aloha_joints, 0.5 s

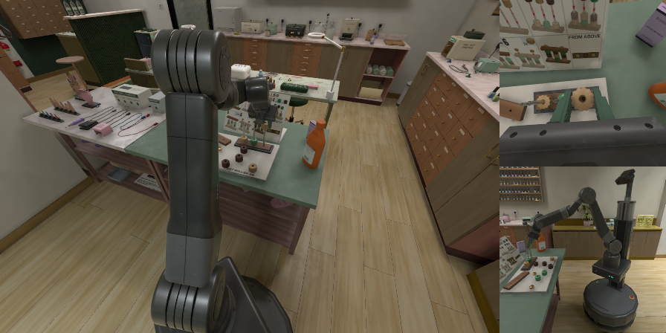R joints 40 37 72 -9 42 -163, 503 -494 150, 30 -40 -87, -79 -61 0, 33. Torso joints 236. Base. Head -32 43. Camera -98 -45 594, 62 -38 -68, -52 -85 0
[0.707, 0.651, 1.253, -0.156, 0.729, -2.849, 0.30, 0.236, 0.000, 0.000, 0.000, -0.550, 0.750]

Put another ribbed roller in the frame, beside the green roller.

[0.708, 0.734, 1.341, -0.195, 0.560, -2.802, 0.21, 0.236, 0.000, 0.000, 0.000, -0.548, 0.751]
